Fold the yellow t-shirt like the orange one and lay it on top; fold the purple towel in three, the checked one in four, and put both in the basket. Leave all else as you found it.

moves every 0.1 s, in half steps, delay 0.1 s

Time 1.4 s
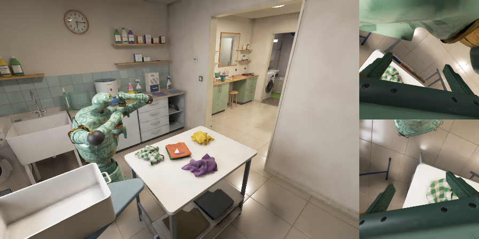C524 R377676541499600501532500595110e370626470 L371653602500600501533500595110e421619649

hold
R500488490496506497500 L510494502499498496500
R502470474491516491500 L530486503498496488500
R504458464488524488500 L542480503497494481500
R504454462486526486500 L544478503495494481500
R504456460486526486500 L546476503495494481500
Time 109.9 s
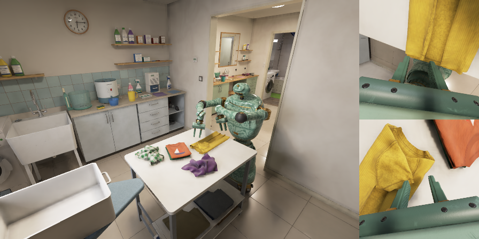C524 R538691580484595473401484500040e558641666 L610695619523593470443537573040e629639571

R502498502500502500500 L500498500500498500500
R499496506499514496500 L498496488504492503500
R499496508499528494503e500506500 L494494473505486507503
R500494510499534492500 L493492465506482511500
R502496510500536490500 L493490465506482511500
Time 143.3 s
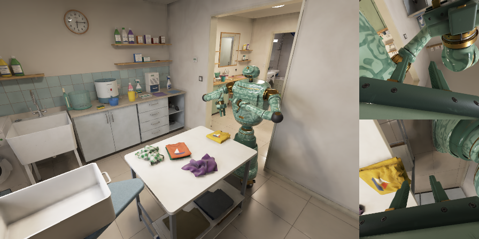C524 R615672661517595474578503562044e579642738 L633629670460498592423446466044e701637564

L411496421510434504500e507492495
L415518412499434494500e503490494
L424544405488434484500e501488496
L440564404479436477500e501486496
L458578404472442471500e499486496
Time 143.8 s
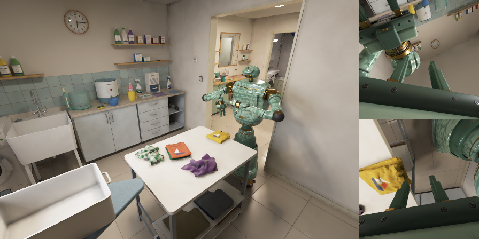C524 R615672661517595474578503562044e579642738 L611630649417495556454447428044e702634563

L478588407467450464500e496486497
L496594412464456460500e496486497
L513594419460464457500e494486497
L528588427458472455500e494488497
L539582435457480453500e494490499
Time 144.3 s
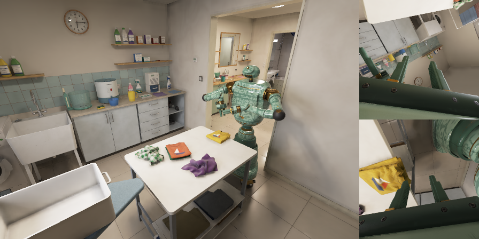C524 R615672661517595474578503562044e579642738 L607653626407534514467436430044e702631562

L544572442458486455500e494488499
L549564449462490458500e494490499
L552554455466494458500e494492499
L549542461470498461500e496492499
L544534466473502467500e496492499
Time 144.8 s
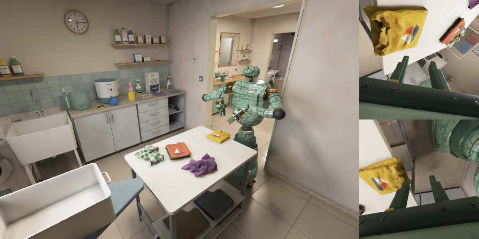C524 R615672661517595474578503562044e579642738 L618671611426566486447431450044e701629562

L539526474476502472500e496494497
L531520481481502477500e496496499
L525512486488502484500e500496500
L516508490492502489500
L509504495
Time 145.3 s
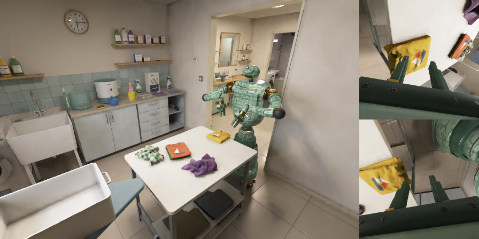C524 R615672661517595474578503562044e579642738 L627677605442577475432437463044e701627561

hold
hold
hold
R502500500
R506500499498496498500
R513500496497490495500
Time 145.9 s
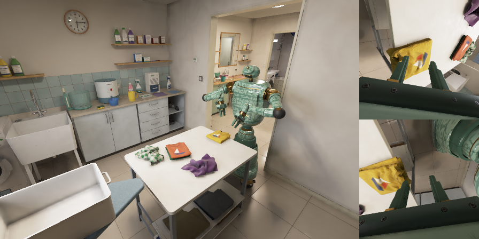C524 R616672661517595474578503562044e579642738 L628678604445579473429438465044e701627561

R521498495495484495500e498496500
R531496493493478493500e494492499
R542496492490474488500e498494500
R552492490484468483500e500498500
R560488489481464479500e498498502
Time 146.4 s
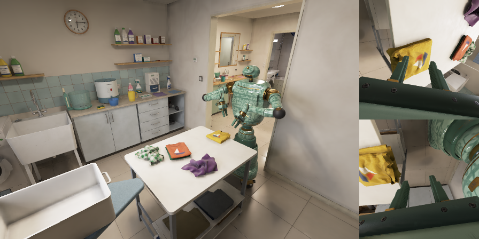C524 R623671659529591472566503575044e579641737 L628678604445579473429438465044e701627561

R569482488477462476500e498496500
R575476489474462472500e498496500
R581466488471464467500e498496502
R583456487465466462500e498496502
R579444484462472458500e498494502
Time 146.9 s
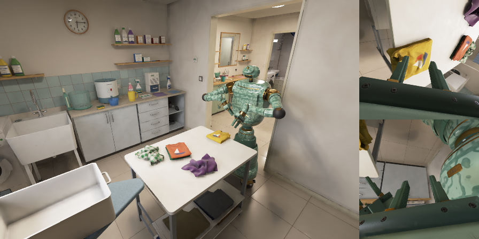C524 R642665656559574467539510592044e578640737 L628678604445579473429438465044e701627561

R574436481460480455500e498494502
R563428475459490453500e498494502
R547422469459500453500e498494502
R529420460460512455500e498496502
R508426451464524458500e497494504
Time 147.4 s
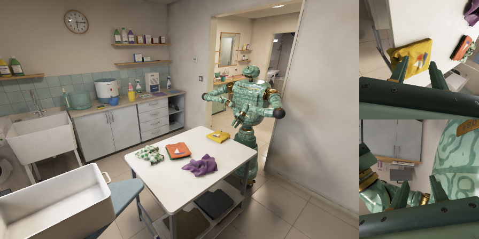C524 R658647649584531456536529589044e577638736 L628678604445579473429438465044e701627561

R485438441469536463500e500496502
R462456433479546468500e500496502
R440478430487554478500e498494502
R422502429494560489500e498494500
R409526435502564500500e496492499
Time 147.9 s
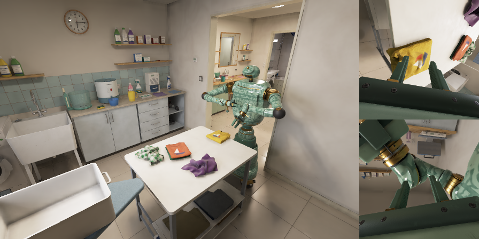C524 R650636633565498424573531562044e576636736 L628678604445579473429438465044e701627561

R401546448513564510500e496490497
R395562461521562522500e496488497
R394570477528558531500e497486495
R398574494535552536500e495484493
R405576509542544541500e493484493
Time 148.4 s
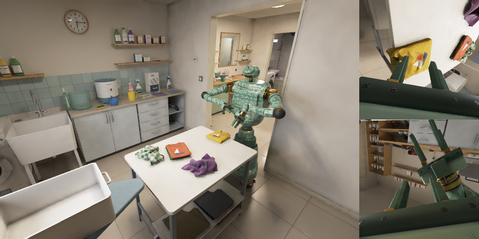C524 R624650622517518403590538522044e576634735 L628678604445579473429438465044e701627561

R413572525546534544500e495484493
R423566537548526544500e495484491
R434560546550518542500e497486491
R445552552552512541500e495486491
R453544553551506538500e495486491
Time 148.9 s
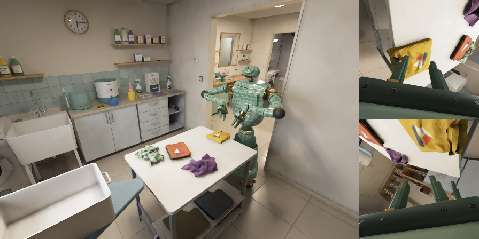C524 R605667630481554418575562523044e574630734 L628678604445579473429438465044e701627561

R461538553547500534500e497488491
R468530552544498529500e497490493
R474522549539496524500e497490493
R481516542533494519500e499492494
R485510532528494515500e499494494
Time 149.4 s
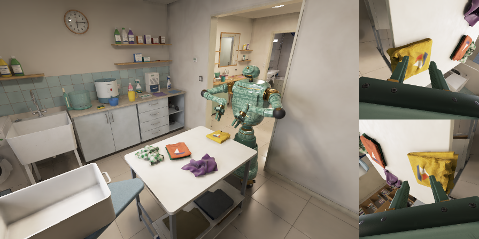C524 R597676642466573441559566547044e574627733 L628678604445579473429438465044e701627561

R488506524522496512500e499496494
R493506517515498508500
R496502510508498503500
hold
hold
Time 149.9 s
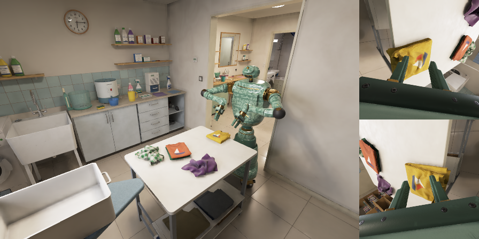C524 R594678648461579452550562561044e573626732 L628678604445579473429438465044e701627561

hold
R512522488497504504520 L492522515500496502520
R524544477495506505540 L483544530497494504540
R531558472495506505500 L480556537497494506500
R529556472495506505520 L480554537497494506520
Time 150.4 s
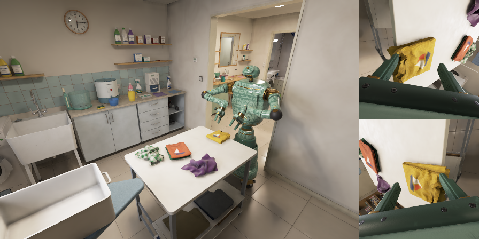C524 R596682646459578452551563559084e574630728 L627682607444578471431437464084e697631564

R531554472495506505500 L482554538497494506500
R528554476495506505500 L483554534497494506500
R517550484 L489550520
R505546493 L495546507
R498544498e509512497 L498544500
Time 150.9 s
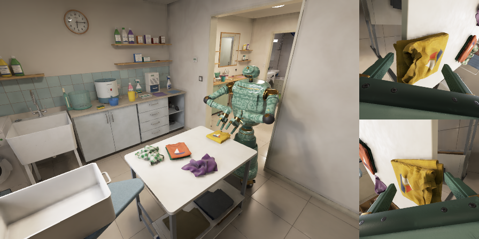C524 R602698639453574452551567554104e580643718 L622698615442574466436433463104e689644572

R498544500e506510499 L498544500500500500503
R498544500e508514499 L498544500
R496542499e508516499 L498542498500500500497
R489530492e505506497 L489528490
R480516485500500500497e499496492 L482516485
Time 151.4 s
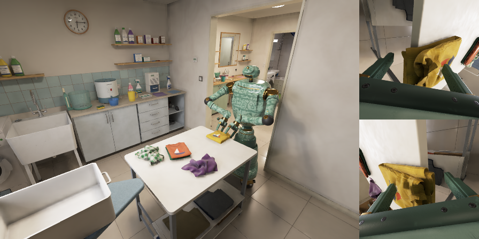C524 R601709639453574452551567554104e583647718 L621709614443575466436433463105e689648575

R475508482 L477510480
R476508482 L479508480
R485504490 L486502488
L494500497500500500497
hold
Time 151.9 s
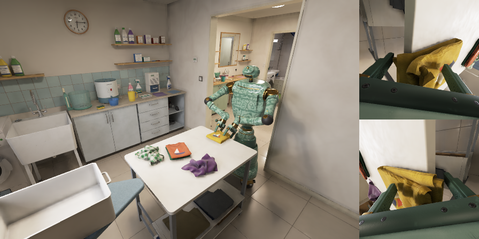C524 R596712635453574452551567554101e582646716 L616712610443575466436433462104e688647575

hold
R500498500
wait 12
R502496502500500500490 L504496501500500500490
R504494503500500500479 L506492503500500500479
R503492505 L506490503
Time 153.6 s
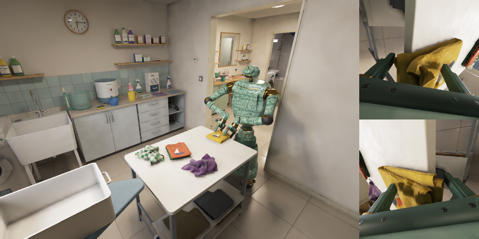C524 R597711635453574452551567554101e582646716 L616711611443575466436434462085e688647575

R503492505500500500469 L504492503500500500490e499492496
R503492505 L504492501
R503492505500500500477 L506492503500500500490
R503492505 L506492503
R505492505500500500490 L506494503500500502490
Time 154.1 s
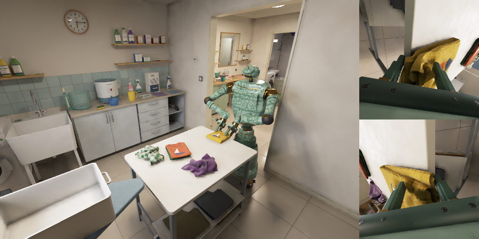C524 R597709636453574452551567554061e582646717 L618709611443575466436434462061e688646574

R505494505 L506494503
R505494505500500500490 L508494503500500500491
R505494505 L508494503
R504492503 L506494503
R504496503 L504496503
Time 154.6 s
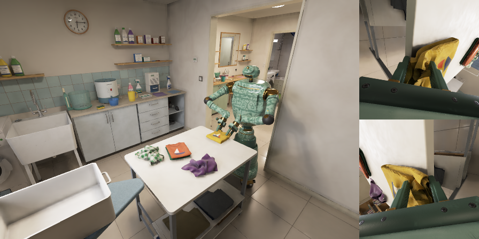C524 R599708637453574452551567554041e582645718 L619708612442574466436433462042e689646574

hold
hold
R502500502500500500494 L500500500500500500494
hold
hold
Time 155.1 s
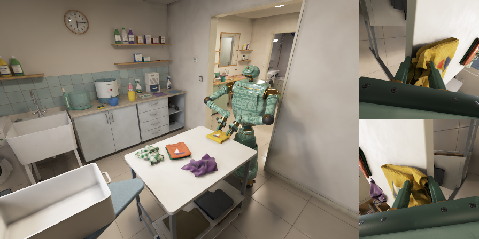C524 R599708638453574452551567554035e582645718 L619708612442575466436433462036e689646574

R500498500 L502498500
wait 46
R500500500500500500493 L500498502500500500493
hold
R500498502 L502498500
L502500500500500500504
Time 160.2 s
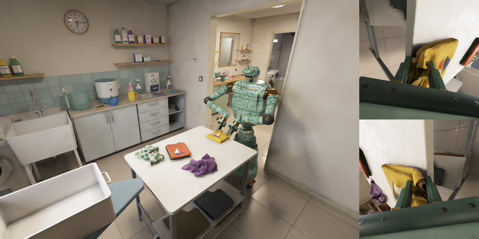C524 R599708638453574452551567554028e582645718 L619707612442575466436433462036e689646574

hold
L500500500
L500498500500500500497
hold
hold
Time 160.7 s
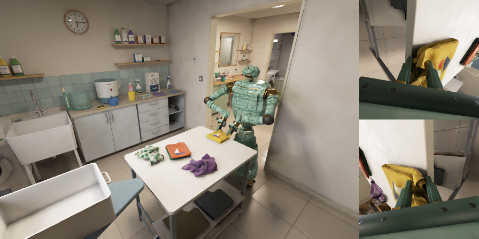C524 R599708638453574452551567554028e582645718 L619707612442575466436433462027e689646574

hold
R502500500500500500494 L502500500500500500496
R502498500
L502498500500500500497
hold
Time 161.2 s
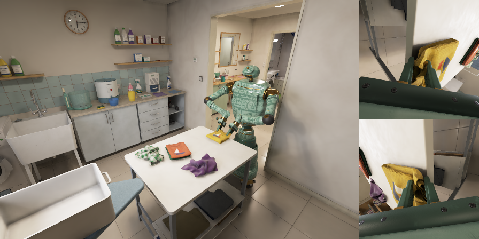C524 R599708638453574452551567554023e582645718 L620708612442575466436433462023e689646574

L500498500
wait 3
L500500500500500500503
hold
hold
L502498500500500500497
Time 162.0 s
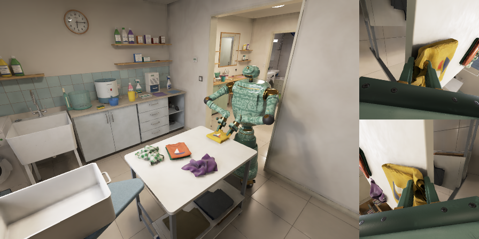C524 R599707638453574452551567554023e582645718 L619707612443575466436433462023e689646573

hold
hold
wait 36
R500500502500500500492 L500500502500500500494
R502502502 L502502502
R504504503500500500494 L504504503500500500494
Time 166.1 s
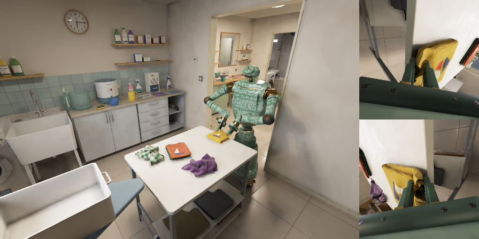C524 R599707638453574452551567554015e582645718 L620707612443575466436433462015e689646573

R504504503 L506504501
R503504505500500500495 L506504501500500500495
R503504505500500500495 L504504503500500500495
R503506505 L504504503
hold
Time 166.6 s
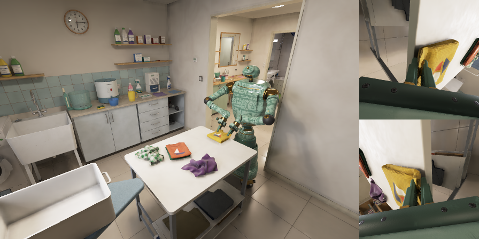C524 R599708638453574452551567553009e582646719 L620708612442575467436433462009e690647574

L502502500
hold
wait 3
R498486500 L498486498
R496468497 L497468495
R493458495e488476496 L493458493e494474489
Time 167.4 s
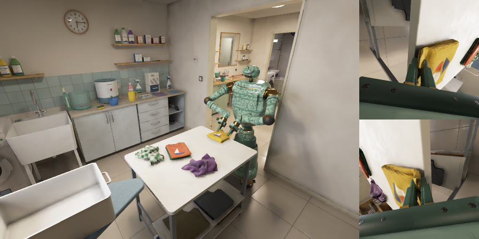C524 R599708638453574452551567553009e582646719 L621708612442574466436433462009e690647573

R491456493e489474494 L491456493e492472489
R489456490502502498500e487470494 L487454490500500498500
R485454490505502497500 L486454488503500496500
R484454487505500495500 L484454485503500494500
R482454487505500495500 L482454487503500494500
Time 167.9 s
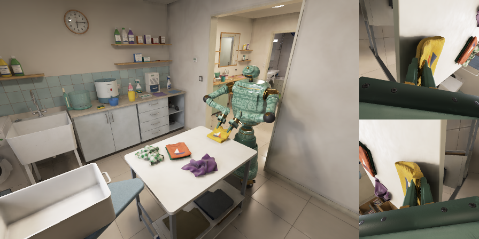C524 R597697636454576453553566554008e579639717 L618696610444576467434435462009e688639570

R482454487505500495500 L482454487503500494500
R482454485505500495500 L482454485503500494500
R484454485505500495500 L484454485503500494500
R484454487507500495500 L484456485503500492500
R484456487507500495500 L484456487506500491500
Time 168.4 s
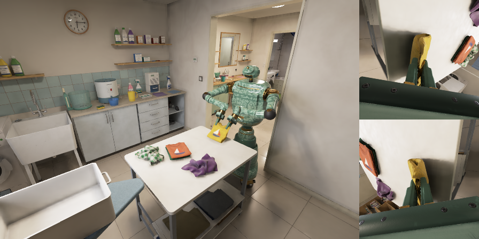C524 R592685633458580456555561557008e576630716 L613685606448580470431440460009e686631568

R484456487507500493500 L482456487506500491500
R486456488509500491500 L484456487506500491500
R486456488509500491500 L484456487506498491500
R486458488509500491500 L486458488506500489500
R483458489507502491500 L484458487506500489500
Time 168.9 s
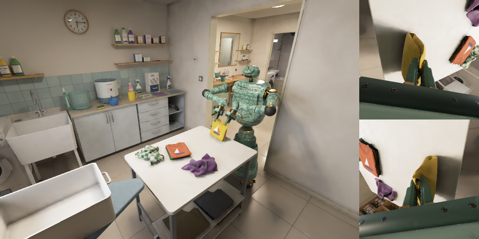C524 R588675630463585462558553561008e575621713 L609675603454585473427447458009e684622567

R483456489507502491500 L484458487506500489500
R486454488509500491500 L486456488506500489500
R493450493511500492500 L493450493508500489500
R500444500512500490500 L500444498508498487500
R503438505512500490500 L506440503508500485500
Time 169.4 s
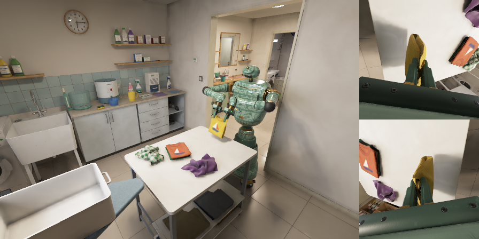C524 R584662626470591470563543565008e575612710 L605662600463591479422458455009e681613568

R505438505512500490500 L505438505508500485500
R506440503512500490500 L504440503508500487500
R504442503510500489500 L504444501506500487500
R504462503507500493500 L504464503504500490500
hold
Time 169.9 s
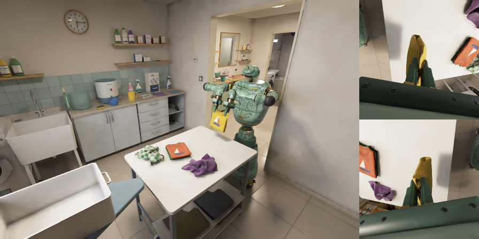C524 R585648627478595478566531569008e576601707 L605648600474595485418470452008e679601570

hold
hold
hold
hold
hold
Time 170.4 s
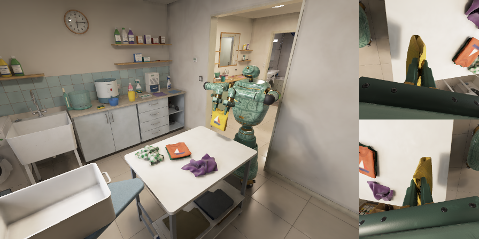C524 R585645627480596480566528569008e577599707 L606645601476596486417472452008e679600570

hold
hold
hold
hold
hold
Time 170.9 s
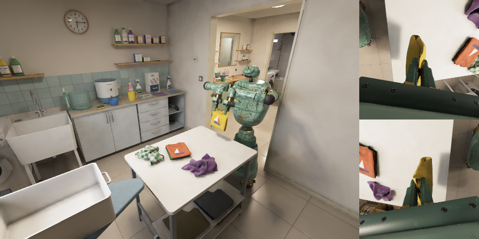C524 R585645627480596480566528569008e577599707 L606645601476596486417472452008e679600570

hold
hold
hold
hold
hold
